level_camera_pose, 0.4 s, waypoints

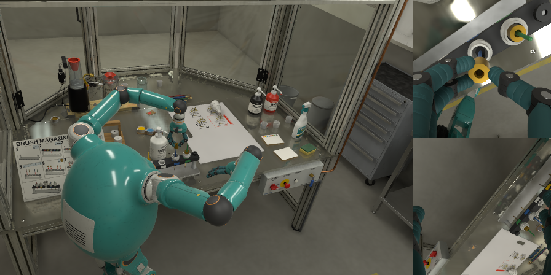R 180 990 1054, -31 91 26, -86 -39 34, 126, tips 0 -75 146, 12 74 147, -12 74 147. L -40 1117 1473, 0 100 4, 99 1 -15, 14, tips 0 15 145, 12 -16 146, -12 -16 146. Base. Camera 1334, 6 58 81, 99 -11 0
R545747514469591526414461534126t500500500i500500500m500500500 L490779618500600504599501485014t500500500i500500500m500500500 B500500500

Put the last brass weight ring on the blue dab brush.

R545747514469592525414462535126 L490788618500600504599501485000t500493497i500505498m500506498
